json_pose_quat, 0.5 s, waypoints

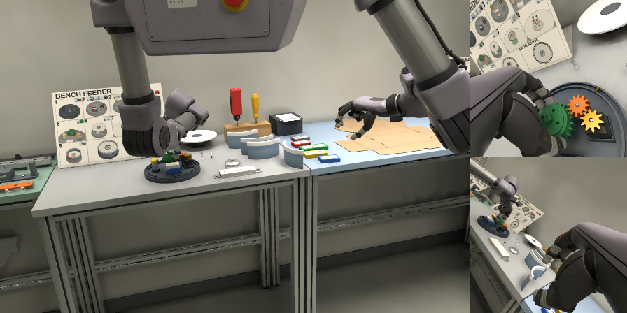R 430 -220 177, 25 51 -83, 37 74 56, 40, tips 15 19 124, 23 74 126, 5 75 125, -11 40 66, -27 38 60. L 452 363 69, 0 2 -100, -53 -85 -2, 51, tips 15 -13 124, 23 -77 126, 5 -81 125, -12 -42 56, -27 -39 51. Base. Camera -702 -228 503, 90 28 -34, 28 -96 -6
{"right": {"position": [0.430, -0.220, 0.177], "rotation": [0.066, 0.217, 0.931, 0.288], "gripper": 0.040, "thumb": [0.015, 0.019, 0.124], "index": [0.023, 0.074, 0.126], "middle": [0.005, 0.075, 0.125], "ring": [-0.011, 0.040, 0.066], "little": [-0.027, 0.038, 0.060]}, "left": {"position": [0.452, 0.363, 0.069], "rotation": [0.009, -0.961, 0.276, 0.001], "gripper": 0.051, "thumb": [0.015, -0.013, 0.124], "index": [0.023, -0.077, 0.126], "middle": [0.005, -0.081, 0.125], "ring": [-0.012, -0.042, 0.056], "little": [-0.027, -0.039, 0.051]}, "base": [0.000, 0.000, 0.000]}

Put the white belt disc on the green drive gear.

{"right": {"gripper": 0.041, "thumb": [0.015, 0.019, 0.125], "little": [-0.027, 0.037, 0.060]}, "left": {"position": [0.452, 0.363, 0.070], "gripper": 0.063, "thumb": [0.015, -0.007, 0.124], "index": [0.024, -0.085, 0.126], "middle": [0.005, -0.085, 0.125], "ring": [-0.012, -0.040, 0.065], "little": [-0.027, -0.038, 0.058]}}
